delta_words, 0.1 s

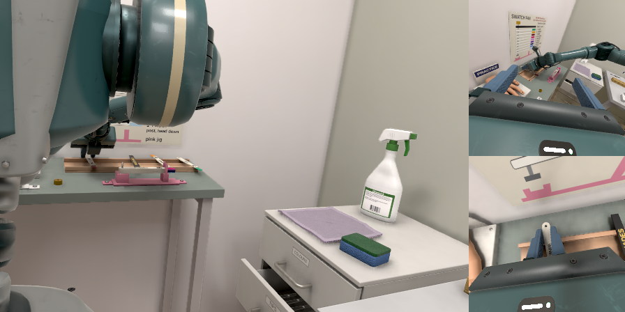R -389 289 1084, -36 66 66, 88 1 47, 15. L -519 46 741, 62 18 77, 78 -4 -62, 110. Camera 318, 3 22 98, 99 -13 0

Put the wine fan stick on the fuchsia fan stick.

R right 1 up 7 near 1 ccw 1 close 6 L right 0
